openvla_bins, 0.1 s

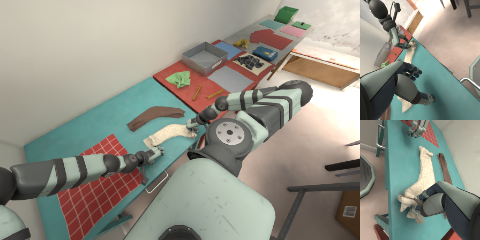R 77 67 732, 15 54 83, -98 -4 20, 5, tips 13 25 106, 17 43 106, 4 43 106, -11 39 102. L -120 203 627, -2 53 85, -69 61 -39, 59, tips 13 -4 104, 17 -75 105, 3 -75 105, -10 -75 102. Base. Head -52 58. Camera 1491, 0 -53 -85

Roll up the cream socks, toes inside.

125 127 127 126 138 123 0 128 128 128 128 128 128 128 128 128 128 128 128 128 128 128 128 128 128 186 128 128 128 128 128 128 128 128 128 128 128 128 128 128 128 128 128
